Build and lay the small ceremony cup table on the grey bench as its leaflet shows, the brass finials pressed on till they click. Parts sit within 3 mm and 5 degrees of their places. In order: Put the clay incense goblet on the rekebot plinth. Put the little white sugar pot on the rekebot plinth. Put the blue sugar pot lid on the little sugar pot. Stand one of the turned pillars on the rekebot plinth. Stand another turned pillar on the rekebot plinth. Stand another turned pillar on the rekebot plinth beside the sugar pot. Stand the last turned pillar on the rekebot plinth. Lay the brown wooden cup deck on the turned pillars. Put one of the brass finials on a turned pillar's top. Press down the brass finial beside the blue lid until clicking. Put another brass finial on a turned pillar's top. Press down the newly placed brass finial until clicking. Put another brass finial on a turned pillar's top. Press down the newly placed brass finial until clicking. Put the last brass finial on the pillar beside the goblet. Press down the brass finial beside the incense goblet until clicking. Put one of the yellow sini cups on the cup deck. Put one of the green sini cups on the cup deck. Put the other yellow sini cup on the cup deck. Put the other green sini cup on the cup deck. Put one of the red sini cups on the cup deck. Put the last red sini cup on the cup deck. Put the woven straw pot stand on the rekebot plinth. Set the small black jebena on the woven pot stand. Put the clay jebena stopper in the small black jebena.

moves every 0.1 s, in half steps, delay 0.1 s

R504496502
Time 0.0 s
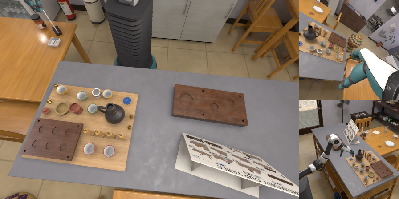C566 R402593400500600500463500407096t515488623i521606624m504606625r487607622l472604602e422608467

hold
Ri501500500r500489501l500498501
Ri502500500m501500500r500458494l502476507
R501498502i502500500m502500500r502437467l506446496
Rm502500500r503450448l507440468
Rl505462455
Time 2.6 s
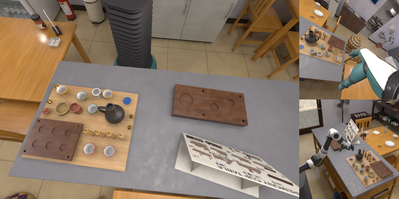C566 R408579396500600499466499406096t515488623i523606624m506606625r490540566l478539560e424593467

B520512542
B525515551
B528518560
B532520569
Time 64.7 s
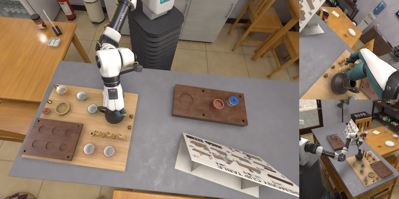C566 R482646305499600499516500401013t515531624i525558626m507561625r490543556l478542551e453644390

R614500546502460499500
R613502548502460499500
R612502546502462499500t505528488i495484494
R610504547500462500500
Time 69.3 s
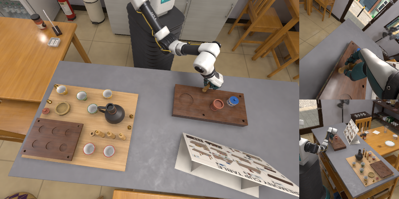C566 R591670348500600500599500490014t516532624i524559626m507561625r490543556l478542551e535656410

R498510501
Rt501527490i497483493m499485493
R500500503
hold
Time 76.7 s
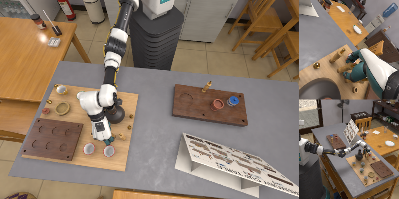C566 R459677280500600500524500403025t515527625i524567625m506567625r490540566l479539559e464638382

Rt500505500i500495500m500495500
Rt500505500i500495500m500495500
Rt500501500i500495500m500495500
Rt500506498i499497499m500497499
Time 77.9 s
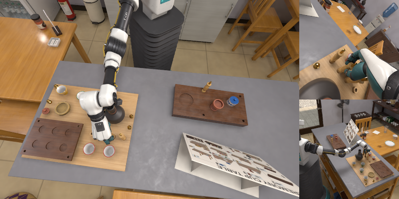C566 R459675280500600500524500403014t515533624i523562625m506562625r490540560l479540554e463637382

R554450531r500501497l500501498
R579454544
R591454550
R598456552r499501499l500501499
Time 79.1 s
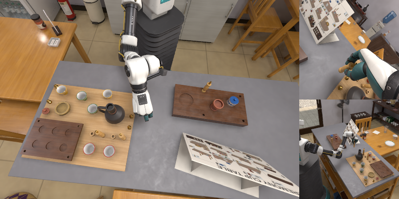C566 R509653303500600500524500403014t515533624i523562625m506562625r490543556l478542551e486653387

R612484530500500500500
R613490525
R613496522
R616500517
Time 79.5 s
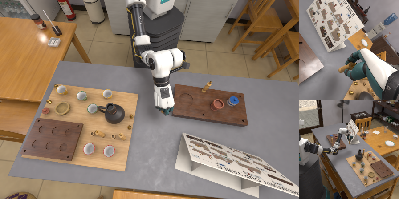C566 R531650308500600500524500403014t514533624i523562625m506562625r490543556l478542551e508652390

R615506512
R614510508
R613514506
R615518505
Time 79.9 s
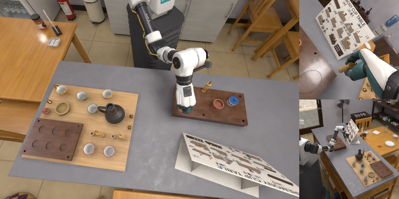C566 R556653310500600500524500403014t514533624i523562625m506562625r490543556l478542551e525648395

R613516504
R608516503
R601514504
R582512503
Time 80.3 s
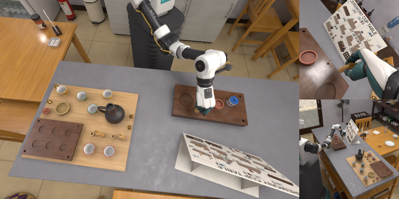C566 R575656310499600500524501403014t514533624i523562625m506562625r490543556l478542551e537639398

R559508504
R531502503
R511498504
hold
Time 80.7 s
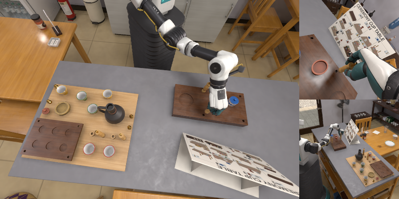C566 R585658310500600500524500403014t514533624i523562625m506562625r490543556l478542551e540635399

hold
hold
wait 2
R500498503
hold
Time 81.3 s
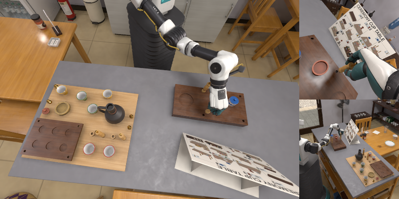C566 R585658310500600500524500403014t514533624i523562625m506562625r490543556l478542551e540635399

hold
hold
R500516500
R500534497
R502544499
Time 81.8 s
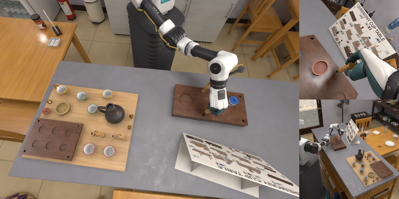C566 R585661310500600500524500403014t514533624i523562625m506562625r490543556l478542551e540636399

R500534500
R501526502
R500520503
hold
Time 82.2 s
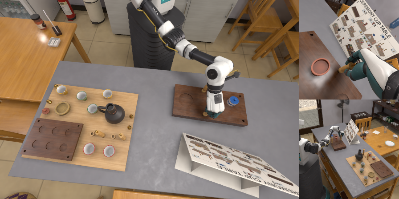C566 R585668309500600500524500403014t514533624i523562625m506562625r490543556l478542551e539638400

Rt503526490
R500498503
hold
hold
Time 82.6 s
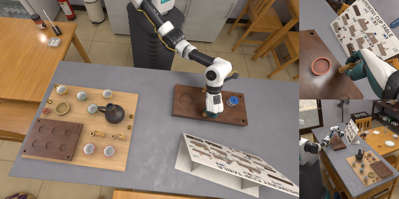C566 R585669309500600500524500403014t514533624i523562625m506562625r490543556l478542551e539639400

hold
R501500504
R499504506
R499508506
R498508504
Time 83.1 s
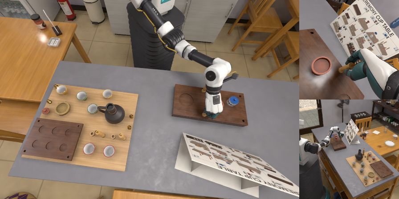C566 R585671309500600500524500403014t514533624i523562625m506562625r490543556l478542551e539640400

hold
R500500503
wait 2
Rt501514496i499492498m500493498
Rt499500500i500499500m500499500
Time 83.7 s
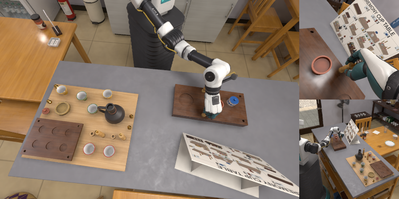C566 R585672309500600500524500403014t514533624i523562625m506562625r490543556l478542551e538640400

Rt500498500i500502500m500502500
R501498504t500497500i500505500m500504500
Rt501491500i500510500m500510500r500499502l500499501
Rt501490500i500509500m500510500r500496504l501498505
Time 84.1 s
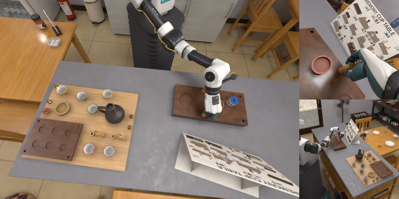C566 R585672309500600500524500403025t514528624i524567625m506567625r490543556l478541551e538640400

Rt501494500i500505500m500505500r500499505l500499504
Ri500501500m501501500r500499503l501498504
Rr500501504l501499504
Rl501499504
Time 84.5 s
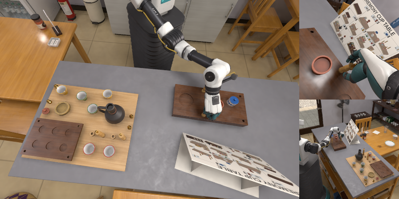C566 R585672310500600500524500403036t515522624i524572625m506572625r490541562l479539556e539640400

R500484503r500501503
R500464503r500500502
R500440503
R498430504r500499501
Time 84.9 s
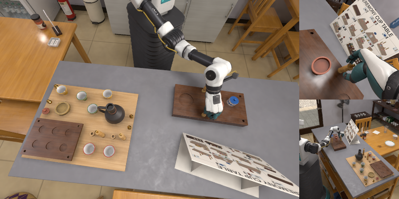C566 R585667309500600500524500403036t515522624i524572625m507572625r490541565l479539559e539638400

R480434501500504500500r500499501
R448454493500508500500
R416472485500512500500
R392488481500514500500
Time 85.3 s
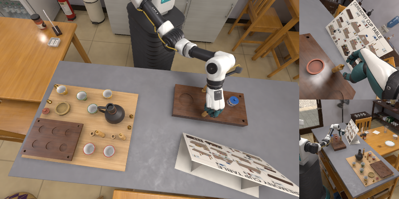C566 R574657307500600500518500402036t515522624i524572625m507572625r490540566l479539559e536639397

R383494479500516500500
R378498480500518500500
R381496480501518502500
R381496480501518502500
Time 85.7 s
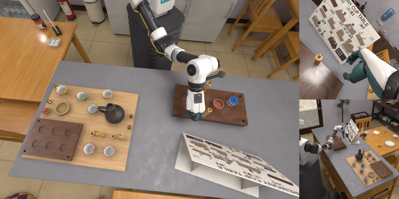C566 R553657303500600500508500400036t515522624i524572625m507572625r490540566l479539559e524646393

R381496480500516500500
R381498480500516500500
R378498480500518500500
R380496479500518500500
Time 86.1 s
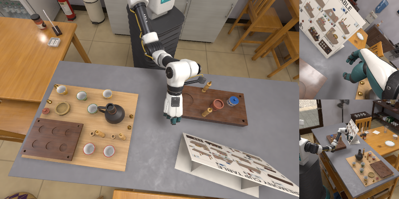C566 R530657299500600500497500400036t515522624i524572625m507572625r490540566l479539559e510650389

R380496479500518500500
R381496480501518502500
R381498480501518502500
R381498480498516501500
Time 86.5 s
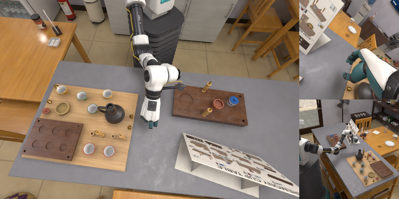C566 R506657294500600501485501401036t515522624i524572625m507572625r490540566l479539559e494650385

R380498479498516501500
R380500481500518500500
R381498480500518500500
R381498480498518501500
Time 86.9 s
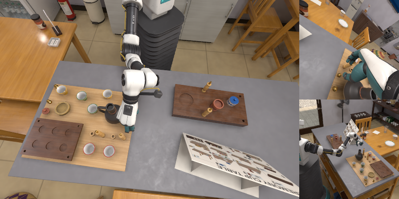C566 R483658289500600500473501404036t515522624i524572625m507572625r490540566l479539559e478647383

R381498480498518501500
R380498481500518500500
R381498480500516500500
R384498480498516501500
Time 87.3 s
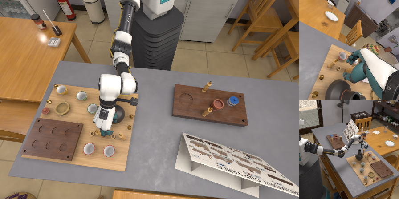C566 R459659285500600501462501407036t515522624i524572625m507572625r490540566l479539559e468641382

R405504484498514501500
R438514493498510501500
R470516498
R491510502
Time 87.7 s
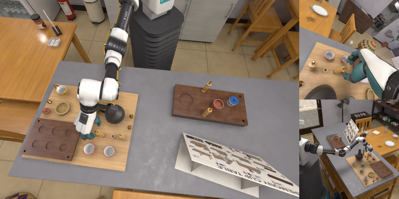C566 R445662282500600500456500410036t515522624i524572625m507572625r490540566l479539559e464636381

hold
R501496504
hold
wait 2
R500516503
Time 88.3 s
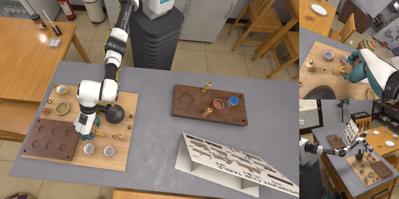C566 R445662282500600500456500410036t515522624i524572625m507572625r490540566l479539559e464637381

R500540503
R500558503
R501558504
R501550504
